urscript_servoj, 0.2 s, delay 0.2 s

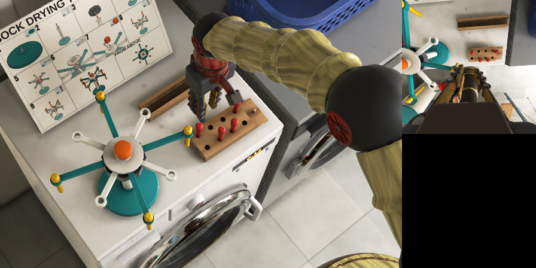R joints 19 13 39 82 1 45 -4, 580 -185 274, 0 1 -100, -26 -97 -1, 28. Torso joints 411. Base. Camera 253 343 1496, 22 -35 -91, -78 -62 5
servoj([0.3315, 0.2353, 0.6769, 1.4370, 0.0099, 0.7930, -0.0769])
rq_move(202)
set_torso([0.411])
set_base([0.000, 0.000, 0.0000])

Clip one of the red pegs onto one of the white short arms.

servoj([0.3997, 0.3905, 0.7029, 1.3456, 0.0042, 0.7018, -0.1413])
set_base([0.000, 0.000, 0.0001])
